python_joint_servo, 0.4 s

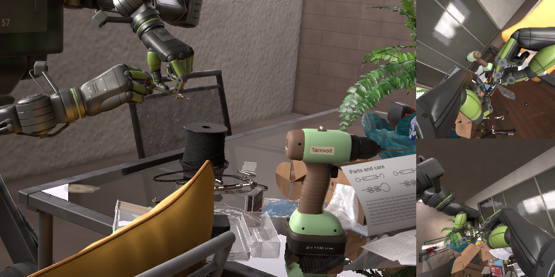R joints 23 18 -16 88 119 -39 -41, 537 -49 245, 17 97 -20, 69 3 72, 0, tips 17 44 123, 25 51 125, 7 45 122, -11 43 56, -22 42 51. L joints 84 19 -83 96 42 -83 65, 550 12 225, 16 10 -98, -98 17 -14, 3, tips 18 -33 106, 18 -58 108, 7 -45 63, -10 -43 56, -22 -42 51. Torso joints 365. Camera 1436 -1062 481, -57 78 -24, 80 60 7
right.servo_j([0.400, 0.307, -0.276, 1.535, 2.070, -0.673, -0.708])
right.gripper.move(0.000)
right.move_thumb(0.017, 0.044, 0.123)
right.move_index(0.025, 0.051, 0.125)
right.move_middle(0.007, 0.045, 0.122)
right.move_ring(-0.011, 0.043, 0.056)
right.move_little(-0.022, 0.042, 0.051)
left.servo_j([1.461, 0.333, -1.453, 1.669, 0.726, -1.443, 1.130])
left.gripper.move(0.003)
left.move_thumb(0.018, -0.033, 0.106)
left.move_index(0.018, -0.058, 0.108)
left.move_middle(0.007, -0.045, 0.063)
left.move_ring(-0.010, -0.043, 0.056)
left.move_little(-0.022, -0.042, 0.051)
torso.move(0.365)

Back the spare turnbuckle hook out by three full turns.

right.servo_j([0.400, 0.308, -0.275, 1.535, 2.072, -0.674, -0.708])
right.move_thumb(0.016, 0.054, 0.119)
right.move_index(0.022, 0.044, 0.122)
right.move_middle(0.006, 0.044, 0.121)
right.move_little(-0.021, 0.041, 0.051)
left.servo_j([1.460, 0.334, -1.453, 1.669, 0.726, -1.442, 1.130])
left.gripper.move(0.017)
left.move_thumb(0.017, -0.024, 0.108)
left.move_index(0.018, -0.069, 0.108)
left.move_middle(0.007, -0.043, 0.070)
left.move_ring(-0.010, -0.041, 0.062)
left.move_little(-0.021, -0.040, 0.056)
